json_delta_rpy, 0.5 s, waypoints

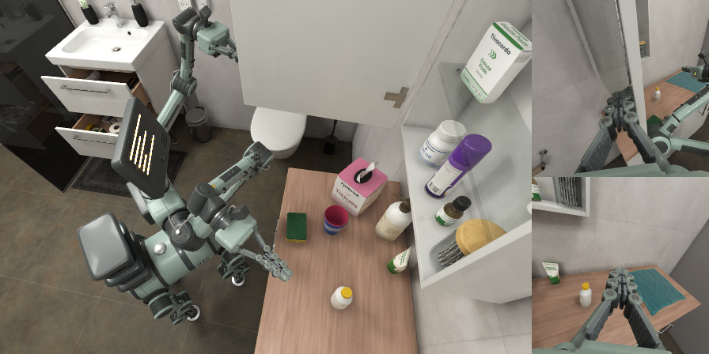R 213 -546 1275, 24 -94 -26, -97 -25 0, 0. L 465 -80 1440, 28 -94 -21, -96 -29 0, 0. Camera 109 -668 1860, 31 48 -82, 81 -59 -4

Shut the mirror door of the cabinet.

{"right": {"position": {"x": 0.1, "y": -0.2, "z": -0.1}}, "left": {"position": {"x": -80.8, "y": -79.0, "z": -0.1}, "rotation": {"roll": 0.0, "pitch": -0.1, "yaw": 0.4}}}
